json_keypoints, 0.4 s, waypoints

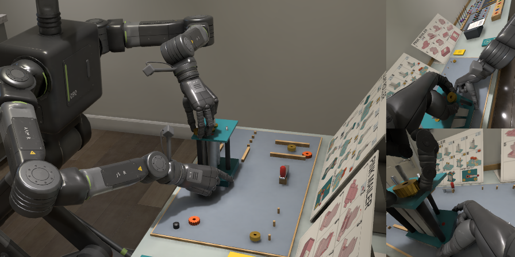R 490 -47 26, -1 76 -64, 100 1 0, 67, tips 16 -8 124, 16 102 125, 6 45 63, -10 43 56, -22 42 51. L 456 -42 168, 0 1 -100, -78 62 1, 25, tips 16 -27 124, 23 -67 125, 6 -67 125, -10 -41 58, -22 -41 52. Base. Camera 896 -1253 821, -31 84 -45, 94 32 -6
{"right": {"points": [490.6, -139.1, 103.3, 446.5, -47.8, 25.8, 533.0, -46.8, 26.1], "thumb": [15.6, -8.1, 124.0], "index": [15.5, 101.8, 124.7], "middle": [6.2, 45.1, 62.8], "ring": [-9.8, 42.6, 55.8], "little": [-21.8, 42.1, 50.7]}, "left": {"points": [456.0, -42.5, 288.4, 438.2, -27.4, 168.5, 473.6, -55.8, 168.3], "thumb": [15.7, -26.9, 124.2], "index": [23.0, -67.3, 125.1], "middle": [5.6, -67.2, 124.8], "ring": [-9.6, -41.3, 58.0], "little": [-21.7, -40.7, 52.4]}, "base": [0.0, 0.0, 0.000]}

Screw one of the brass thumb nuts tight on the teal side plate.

{"right": {"points": [491.0, -139.1, 102.7, 454.0, -47.7, 25.4, 526.0, -46.9, 25.5], "thumb": [16.3, 17.9, 127.0], "index": [16.0, 76.7, 128.4], "middle": [6.3, 44.3, 63.5], "ring": [-10.0, 42.9, 55.8], "little": [-21.1, 41.3, 51.2]}, "left": {"points": [455.6, -43.3, 289.2, 437.3, -46.4, 169.2, 473.2, -39.9, 169.1], "thumb": [14.7, -31.8, 124.2], "index": [23.4, -62.9, 125.1], "middle": [6.6, -63.4, 124.8], "ring": [-9.7, -40.3, 66.0], "little": [-20.7, -38.7, 59.4]}, "base": [0.1, -0.1, 0.000]}
